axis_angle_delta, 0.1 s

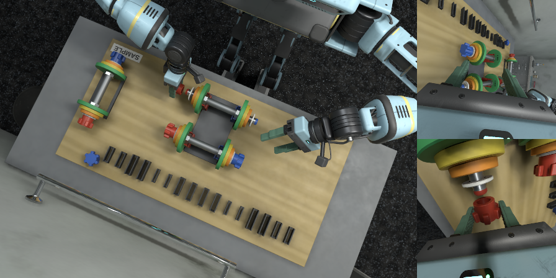R 431 -198 77, 34 -1 -94, 94 0 34, 51. L 506 160 242, 49 -65 -58, -10 -70 70, 72. Base. Camera 664 36 1160, -10 -5 -99, -40 92 -1

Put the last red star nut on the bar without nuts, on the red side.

right position: 0.0 0.5 0.1; rotation: 0.73 -0.18 -0.66 0.1; gripper: 4.1
base: 0.0 0.0 0.0
